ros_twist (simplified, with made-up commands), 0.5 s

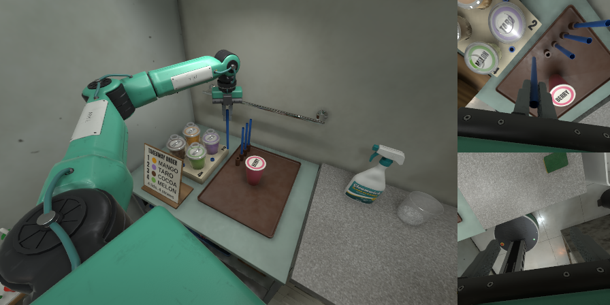R 489 -307 450, 0 0 -100, 0 -100 0, 110. L 616 481 293, 0 0 -100, 67 -74 0, 11. Base. Head 40 42. Camera 120 54 691, 57 48 -67, 64 -77 0

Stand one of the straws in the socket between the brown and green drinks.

right_twist: {linear: {x: -0.001, y: 0.001, z: 0.000}, angular: {x: 0.00, y: 0.00, z: 0.00}}
right_gripper: {position: 0.110}
left_twist: {linear: {x: -0.147, y: 0.128, z: 0.121}, angular: {x: 0.00, y: 0.01, z: 0.12}}
left_gripper: {position: 0.008}
cmd_vel: {linear: {x: 0.000, y: 0.000}, angular: {z: 0.000}}
head: {pan: 0.00, tilt: 0.00}
